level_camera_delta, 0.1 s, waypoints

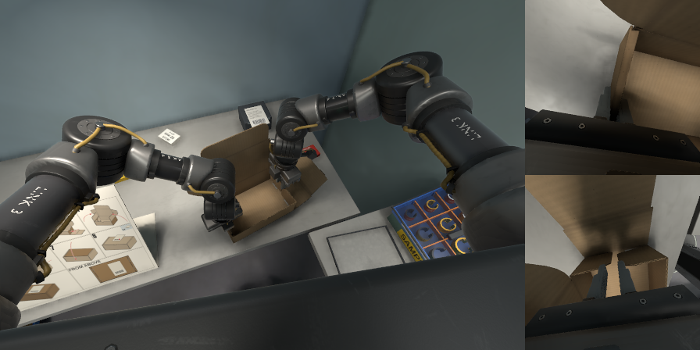R 64 675 405, -2 100 3, 50 4 -86, 20. L -127 722 284, -11 98 19, 87 0 50, 8. Base. Head -9 57. Camera 757, 0 84 54, 100 0 0

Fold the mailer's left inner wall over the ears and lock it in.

R501510500499500499501 L494519504513501508499 B500500500 E497499
